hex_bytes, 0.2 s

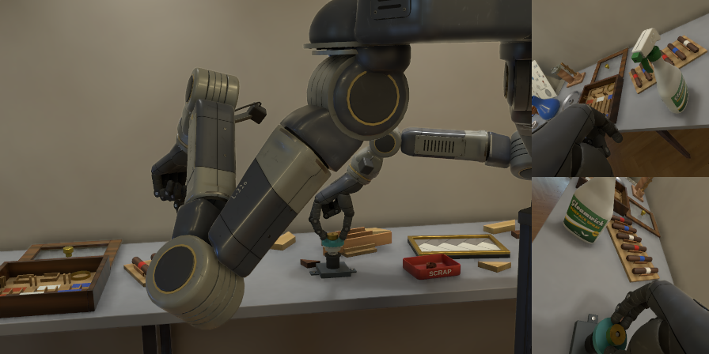R 134 395 1323, 0 100 0, -96 0 28, 27, tips 15 25 124, 23 67 125, 6 67 125, -10 43 56, -22 42 50. L -137 262 1019, 0 100 0, 60 0 -80, 31, tips 15 -15 124, 15 -78 125, 7 -44 74, -10 -40 66, -21 -39 60. Base. Camera 487, -1 20 98, 100 3 0

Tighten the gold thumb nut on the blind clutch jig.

8047FE8018087EA3C2B88800800800800800800800800800800800800800800800800800800800800800ADE800800800800800800800800800800800800800800800800800800
